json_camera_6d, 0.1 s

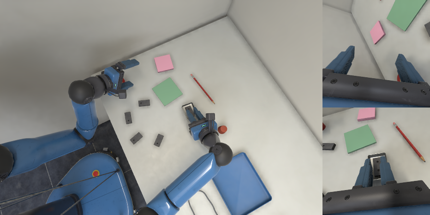R 128 21 797, -29 -59 75, 93 -34 10, 21. L -116 -133 759, 60 -38 71, -31 71 64, 94. Camera 817, 0 -28 -96
{"right": {"position": [0.128, 0.021, 0.797], "rotation": [-0.198, -0.731, -0.653, 0.935, -0.341, 0.098], "gripper": 0.021}, "left": {"position": [-0.116, -0.133, 0.759], "rotation": [0.742, 0.597, -0.304, -0.306, 0.705, 0.640], "gripper": 0.094}}

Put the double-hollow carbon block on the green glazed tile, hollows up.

{"right": {"position": [0.127, 0.017, 0.801], "rotation": [-0.199, -0.732, -0.652, 0.935, -0.341, 0.098], "gripper": 0.021}, "left": {"position": [-0.116, -0.133, 0.760], "rotation": [0.742, 0.597, -0.304, -0.306, 0.706, 0.639], "gripper": 0.094}}
